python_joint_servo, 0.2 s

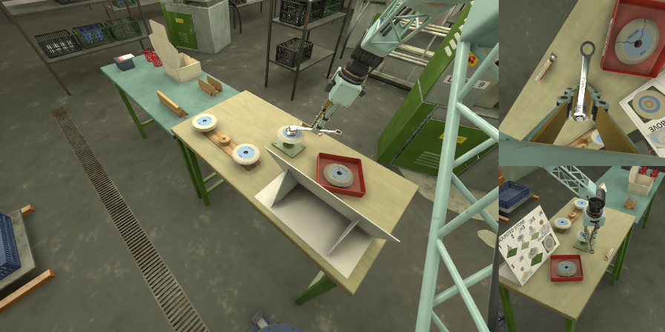R joints -33 47 82 18 51 -101, 747 562 144, -12 21 -97, -84 -54 -2, 19. Torso joints 160. Camera 34 265 725, 45 45 -77, 71 -70 0
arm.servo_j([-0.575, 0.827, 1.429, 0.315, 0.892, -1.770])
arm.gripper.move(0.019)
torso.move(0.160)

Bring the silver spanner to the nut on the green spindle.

arm.servo_j([-0.574, 0.803, 1.483, 0.329, 0.855, -1.670])
arm.gripper.move(0.009)
